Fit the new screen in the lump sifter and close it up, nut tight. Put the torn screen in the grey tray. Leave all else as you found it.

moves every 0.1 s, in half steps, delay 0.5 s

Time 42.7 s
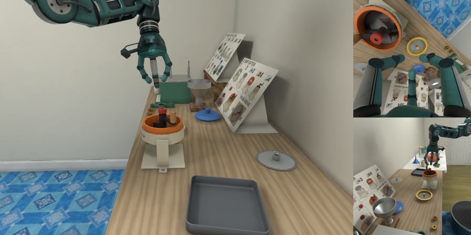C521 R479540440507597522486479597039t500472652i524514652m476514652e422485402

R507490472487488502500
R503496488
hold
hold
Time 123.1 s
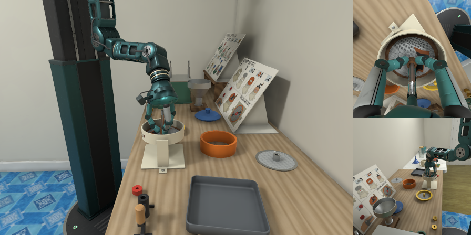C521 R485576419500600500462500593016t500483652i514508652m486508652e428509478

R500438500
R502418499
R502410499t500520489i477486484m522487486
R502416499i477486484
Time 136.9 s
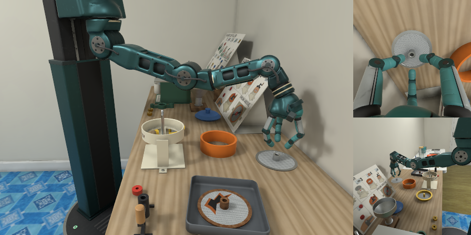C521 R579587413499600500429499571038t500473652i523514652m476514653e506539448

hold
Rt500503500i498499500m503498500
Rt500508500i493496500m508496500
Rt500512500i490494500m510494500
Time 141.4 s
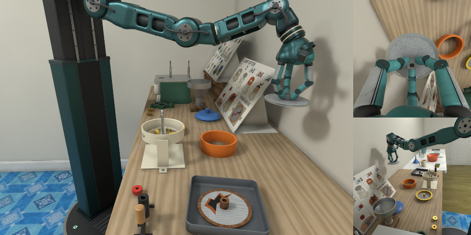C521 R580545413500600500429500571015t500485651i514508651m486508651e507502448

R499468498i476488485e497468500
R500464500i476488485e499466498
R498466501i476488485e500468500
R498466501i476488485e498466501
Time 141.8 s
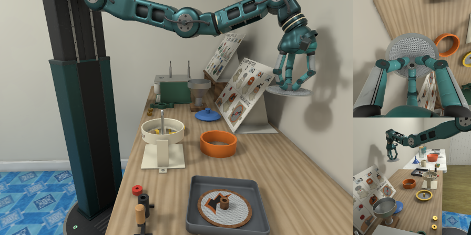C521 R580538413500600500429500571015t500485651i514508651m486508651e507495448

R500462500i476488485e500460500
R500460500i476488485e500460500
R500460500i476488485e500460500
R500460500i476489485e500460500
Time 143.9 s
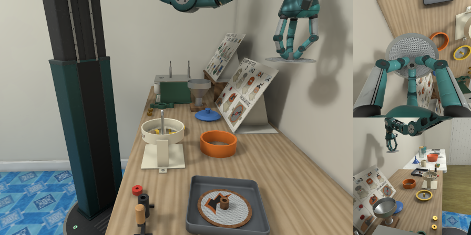C521 R575517413500600499431501572015t500485651i514508651m486508651e505476448

R399538506501514502500i475489484
R400538508501512502500i475489484
R400538508501512502500i475489484
R399538506500512503500i475489484
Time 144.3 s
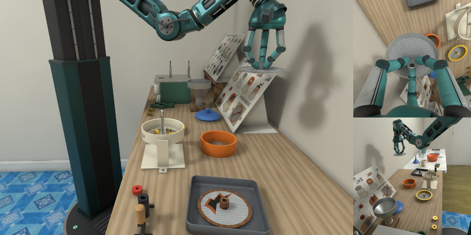C521 R555524414501600499437501578015t500485651i514508651m486508651e492497450

R400538505500512503500i475489484
R399538506501514502500i475489484
R400536508501514502500i475489484
R400538508501512502500i475489484
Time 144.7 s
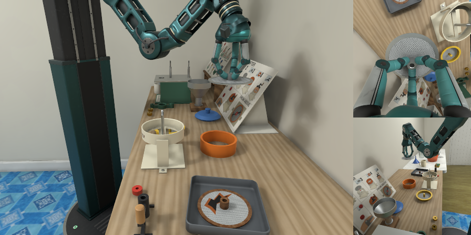C521 R533532416502600500444501583015t500485651i514508651m486508651e477513454

R401538506501512502500t499519489i475490484
R401536506501512502500t499519489i475490484
R417534506500510503500t499520489i475490484
R440532506500508503500t499520489i475490484
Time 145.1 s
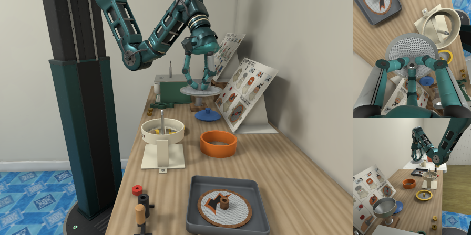C521 R512540417501600500453501588015t500485651i514508651m486508651e461523458

R466524502t499520489i475490484
Rt499519489i475490484
Rt499519489i475490484
Rt499519489i475490484
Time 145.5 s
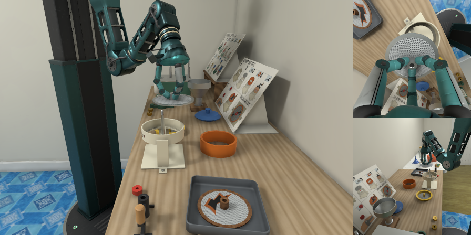C521 R491548419501600500461500592015t500485651i514508651m486508651e444529466

Ri475490485
R500504500i475490485
R498512501i475490485
R498518501i475490485
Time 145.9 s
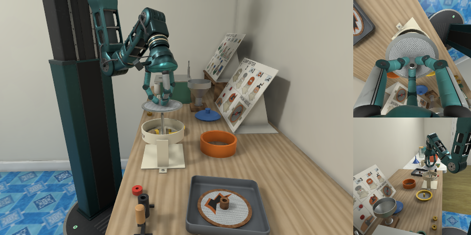C521 R485552419500600500463500593015t500485651i514508651m486508651e436531471

R500522500i475490485
R500532500t499519489i475490484
R500544500t499519489i475490484
R500556500i475490485
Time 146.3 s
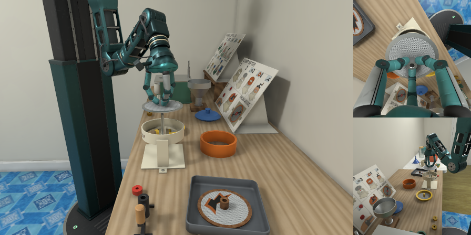C521 R485552419500600500463500593015t500485651i514508651m486508651e436531471

R500562500t499519490i475490485
R500564500t499519489i475490484
R500560500t499519489i475490484
R500546500t499519489i475490484
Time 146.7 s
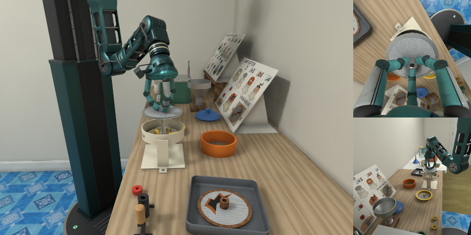C521 R485557419500600500463500593015t500485651i514508651m486508651e434531473

R498528501t499519489i475490484
R500512500t499519489i475490484
Rt499519489i475490484m525485482
Rt499519490i475491485
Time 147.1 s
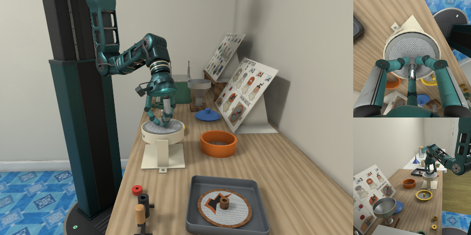C521 R485572419500600500463499593015t500485651i514508651m486508651e430531476

Rt499519490i475491485
Rt499518490i477490485m524486483
R500502500t500509496i488495494m512493493
Rt500500499i499500500m500500501
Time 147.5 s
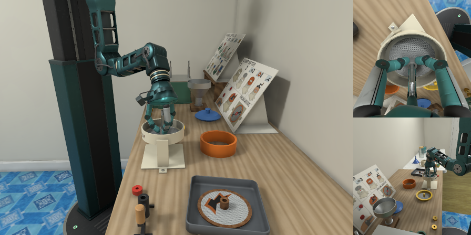C521 R485577419500600500463500593015t500485651i514508651m486508651e429531478

Rt500499500i501500500m499500500
Rt500499500i501501500m499501500
Rt500498500i501501500m499501499
Rt500497500i502501500m498501500
Rt500491500i508504500m492505500
hold
Rt500494501i506503501m492505501
Rm497502501
R500490500
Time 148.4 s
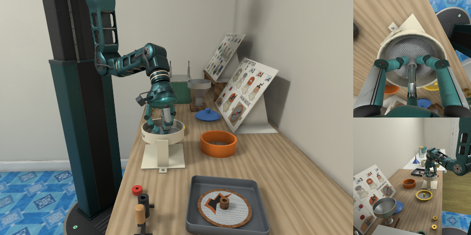C521 R485577419500600500463500593020t500482652i516509652m484509652e429531478

R500476500
R500456500
R500438500
R502428499
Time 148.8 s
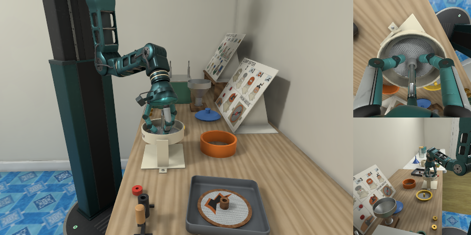C521 R485577419500600500463500593037t500473652i523513652m477513652e429531478

R500426500
R519430505500496500500t500494500i505503500m495503500
R547438513500488500500t500488500i510506500m490505500
R578458519501478502500t500484500i514508500m486508500
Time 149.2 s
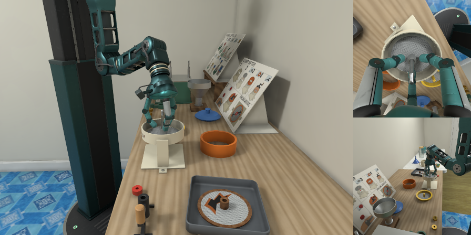C521 R485570419500600500463500593038t500473653i524514653m476514653e429531477

R596482525501474502500t500482500i516509500m484509500
R604506528502472499500t500482500i516510500m484509500
R604522528502474499500t500482500i517510500m484510500
R597542526502476499500t500482500i517510500m483510500
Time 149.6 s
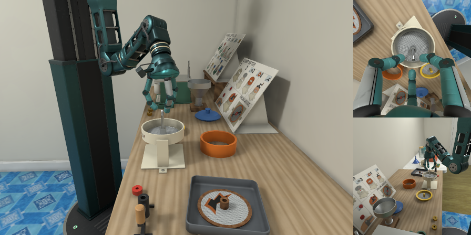C521 R487555420501600500461501592043t500470653i525515653m474515653e434531473

R586560522499480498500t500482500i517510500m483510500
R579574520499484498500t500482499i516509499m484510499
R573580520500486497500t500485500i516509499m484509499
R562572516500490497500t500487499
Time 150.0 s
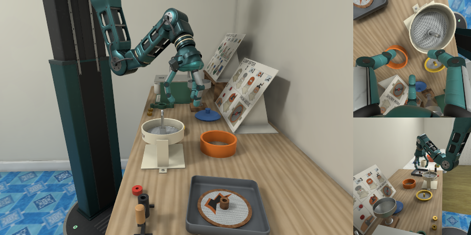C521 R507553425500600500444500583085t500448653i543525653m456525653e446529467

R546558511500492497500t500493500
R525536505
R510516502
hold
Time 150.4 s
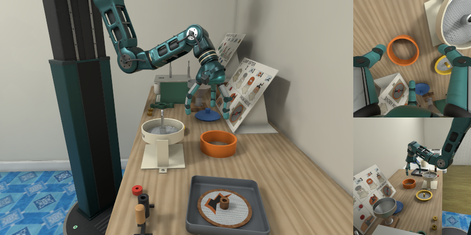C521 R526565430499600500433499574131t500426653i564537653m436537653e455527467

hold
R497502500t500502500i499499500m501499500
R499516498
R499532498
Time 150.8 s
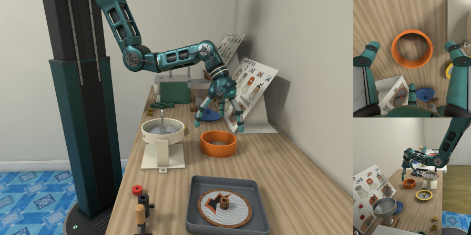C521 R534576433500600500429499571148t500416652i572542652m428542652e460525466

R499548498
R499554498
R500548500
R500538500
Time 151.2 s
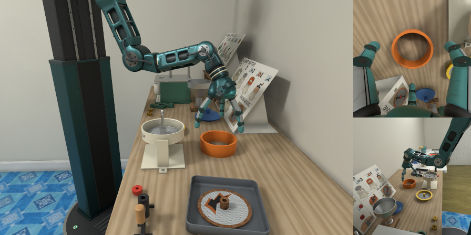C521 R534576433500600500429500571148t500417652i572541652m428541652e459525466

R500528500
R498520501
R500510500
hold
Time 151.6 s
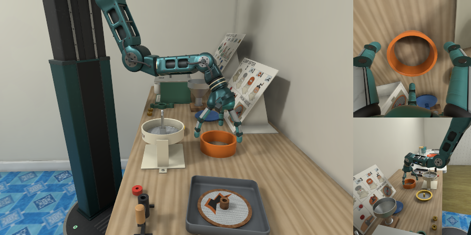C521 R534586432500600501430500571147t500418652i571541652m429541652e459525466

hold
Rt500502500i497498500m503498500
Rt500508500i492495500m508496500
Rt500511500i489494500m511494500
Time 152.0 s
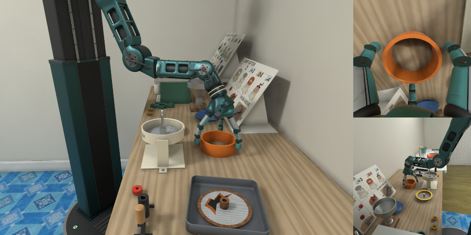C521 R534592433500600500430500571147t500418652i571541652m429541652e459525466

Rt500510500i496497500m505497500
Ri496498500m504498500
Rt500499501i493496501m506496501
Rt500507503i480488502m519489502
Rt500518503i469482501m531483501
R500498500t500522502i468482500m532482500
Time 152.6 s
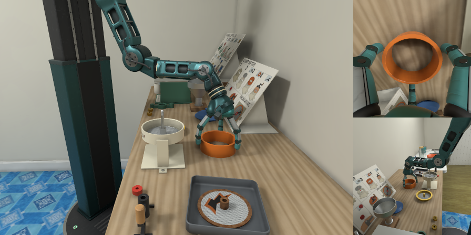C521 R534592432500600500430500571136t500423653i566538652m434538653e459525466

R500492500
R500480500
R500454500
R500432500
